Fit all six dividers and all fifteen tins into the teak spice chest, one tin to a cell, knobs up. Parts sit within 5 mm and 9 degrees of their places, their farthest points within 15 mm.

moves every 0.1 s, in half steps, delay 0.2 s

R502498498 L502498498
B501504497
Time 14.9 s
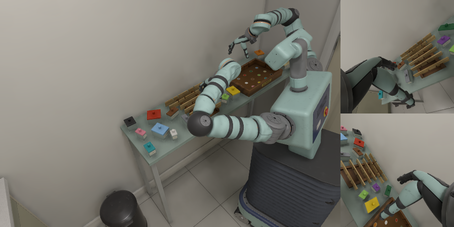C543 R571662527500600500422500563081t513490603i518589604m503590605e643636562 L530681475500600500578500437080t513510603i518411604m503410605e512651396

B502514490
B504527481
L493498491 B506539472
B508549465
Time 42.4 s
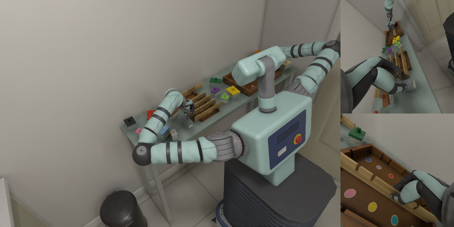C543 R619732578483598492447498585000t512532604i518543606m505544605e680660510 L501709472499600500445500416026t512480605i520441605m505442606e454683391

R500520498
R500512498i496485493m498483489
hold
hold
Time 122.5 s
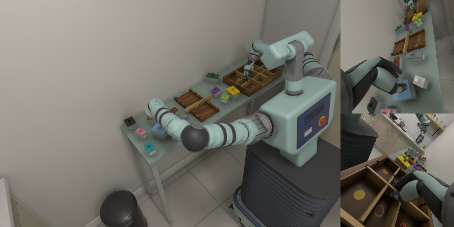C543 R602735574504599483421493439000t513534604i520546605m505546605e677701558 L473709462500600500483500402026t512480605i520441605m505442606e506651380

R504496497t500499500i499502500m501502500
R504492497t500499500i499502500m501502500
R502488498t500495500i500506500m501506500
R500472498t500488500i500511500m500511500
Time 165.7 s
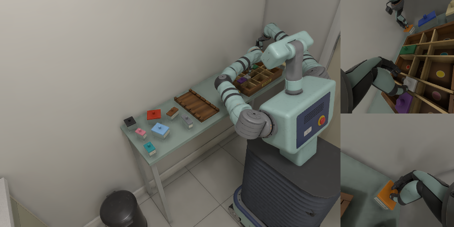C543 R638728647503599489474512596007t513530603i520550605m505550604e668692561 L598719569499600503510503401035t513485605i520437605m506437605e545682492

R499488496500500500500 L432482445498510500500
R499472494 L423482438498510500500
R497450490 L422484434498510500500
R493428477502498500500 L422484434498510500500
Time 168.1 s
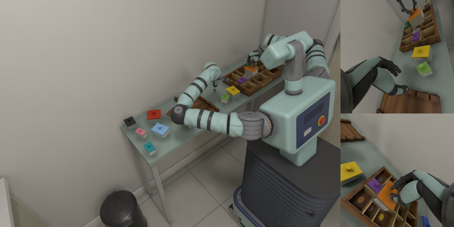C543 R600704556502600498439502579007t513531603i520550605m505550605e681682558 L540710522500600500483500401035t513485605i520437605m506437605e491683443

R496524487
R501512496
hold
hold
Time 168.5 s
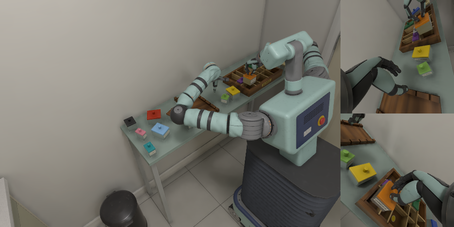C543 R597711550501600498437502578007t513530603i520550605m505550605e679685559 L540710522500600500483500401035t513485605i520437605m506437605e491683443

hold
hold
R502496500
R502498502
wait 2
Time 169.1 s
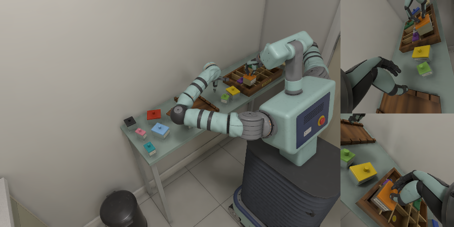C543 R597711551501600498437502578007t513530603i520550605m505550605e680686559 L540710522500600500483500401035t513485605i520437605m506437605e491683443

R500508498500502500500
R499520496500504502500e496528499
R501522496
R500516498
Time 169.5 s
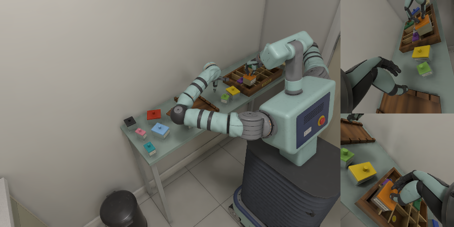C543 R597713551501600498438502578007t513530603i520550605m505550605e679688559 L540709522500600500483500401035t513485605i520437605m506437605e491683443

R500512498 L502498498
R500510498
R500504498t500509498i499493498
L500496498
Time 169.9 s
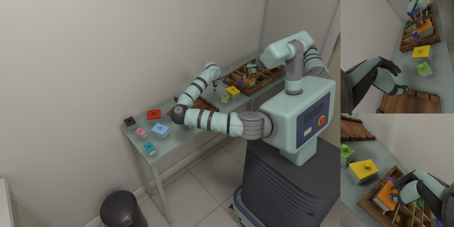C543 R597718551500600498438502579007t513530603i520550605m505550605e680691558 L541710523500600500483500401035t513485605i520437605m506437605e491683443

hold
Rt501511497m500494498
R501498496
R502506496502500500500
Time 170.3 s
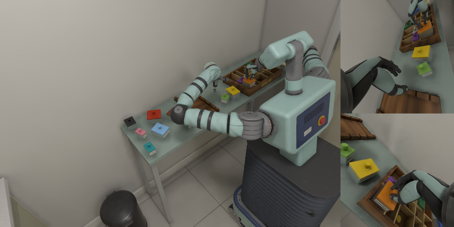C543 R597718551500600498438502579007t512530604i520549605m505550605e680691558 L540709523500600500483500401035t513485605i520437605m506437605e491683443

R502516496
R500520498
R500520498
R500520498
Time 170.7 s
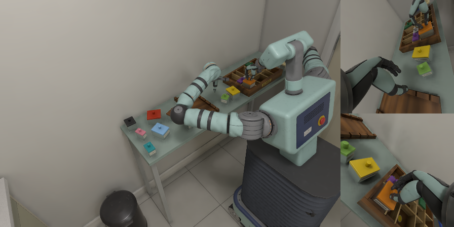C543 R597721551500600499438501579007t512530604i520549605m505550605e680694558 L540709523500600500483500401035t513485605i520437605m506437605e491683443

R500516498
R500508498
hold
hold
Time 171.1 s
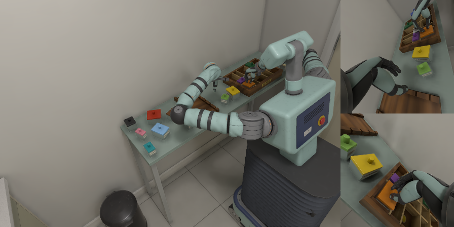C543 R597726551500600499438501579007t513530604i520549605m505550605e681697557 L540709523500600500483500401035t513485605i520437605m506437605e491683443

hold
Rt501506498i499496499m500497499
Rt499500500i500499500m500499500
Rt500499500i500501500m500501500
R502498498t500498500i500502500m500502500
Rt500498500i500502500m500503500
Rt500497500i500503500m500503500
Rt500491500i500509500m500508500
Rt500488500i499513499m500511500
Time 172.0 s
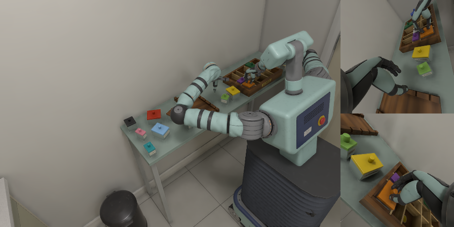C543 R597726551500600499438501579013t512527604i521552606m506553605e681697557 L540710523500600500483500401035t513485605i520437605m506437605e491683443

Ri499510500m500508500
Ri499505500
Ri500501500
hold
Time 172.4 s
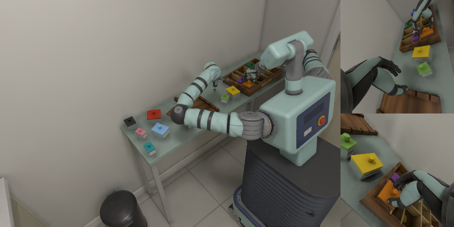C543 R597726551500600499438501579035t512516604i520564605m506563605e681697557 L540709523500600500483500401035t513485605i520437605m506437605e491683443

hold
R500494498
R500486498
R500472498
R506456501500494500500
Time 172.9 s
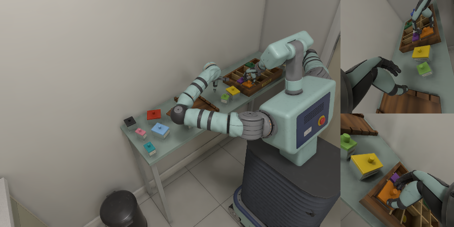C543 R597725551500600499438501579035t512516604i520564605m506563605e681696557 L540710523500600500483500401035t513485605i520437605m506437605e491683443

R515446506500486500500e521480497
R523450513500478500500e536488490
R530460520502472500500
R532468520502470500500
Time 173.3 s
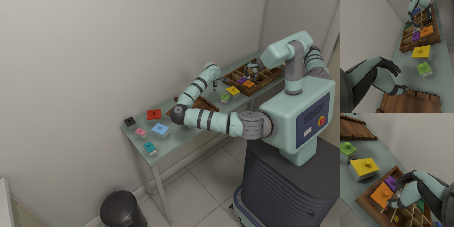C543 R600715553500600499431501572035t512516604i520564605m506563605e686691557 L540710523500600500483500401035t513485605i520437605m506437605e491683443

R528474518502472500500
R524482515502476500500
R517490510500484500500
R509496505500490500500
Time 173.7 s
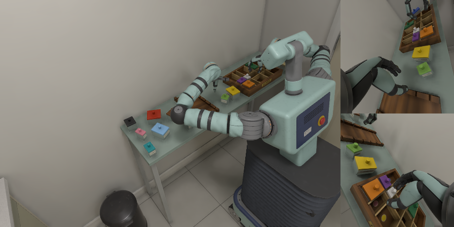C543 R606710557500600500417499556035t512516604i520564605m506563605e696690552 L541709523500600500483500401035t513485605i520437605m506437605e491683443

R504498501
hold
hold
hold
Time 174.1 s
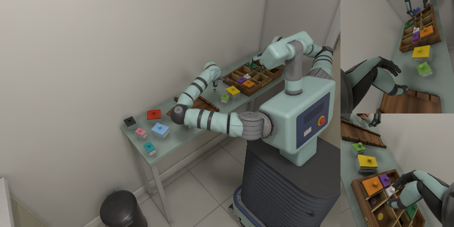C543 R607709558500600500414500552035t512516604i520564605m506563605e697691551 L541709523500600500483500401035t513485605i520437605m506437605e491683443

hold
hold
R501498496
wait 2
B500500499
B500501491
B500504477
B500507461
B499509448
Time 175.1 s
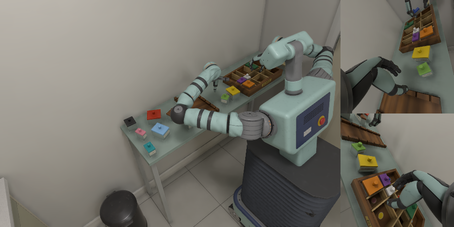C543 R610710558500600500416500554035t512516604i520564605m506563605e701691548 L542710524500600500481500402035t513485605i520437605m506437605e491683447

B499510439
B500511434
B500511434
B499510438
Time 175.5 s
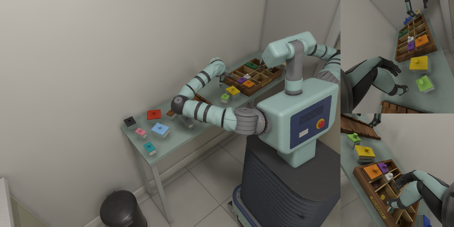C543 R628709557500600500426499567035t512516604i520564605m506563605e717691530 L556709534500600500465500406035t513485605i520437605m506437605e493683469

B499509445
B500507457
B500505472
B500502488
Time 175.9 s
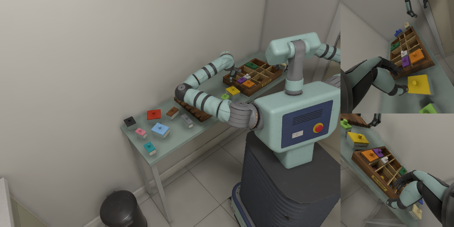C543 R647710552500600500439499579035t512516604i520564605m506563605e729691511 L572709543500600500449500414035t513485605i520437605m506437605e498683488

hold
hold
hold
L499494496500492500500
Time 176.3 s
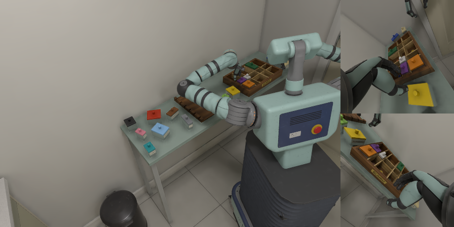C543 R651710550500600500442500582035t512516604i520564605m506563605e731691508 L576710544500600500446500416035t513485605i520437605m506437605e499683491

L495492495498482502500
L493496495496474503500
L493500495496468501500
L491502495494464501500
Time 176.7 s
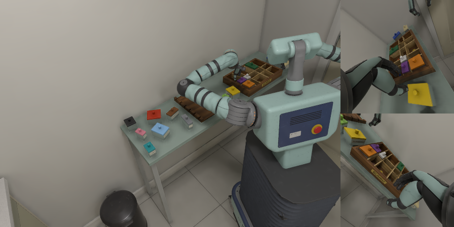C543 R651710550500600500442500581035t512516604i520564605m506563605e731691508 L575709544499600498454498411035t513485605i520437605m506437605e499680491

L489502495494464503500
L491502493494464501500
L491506493494464501500
L491514495494466501500
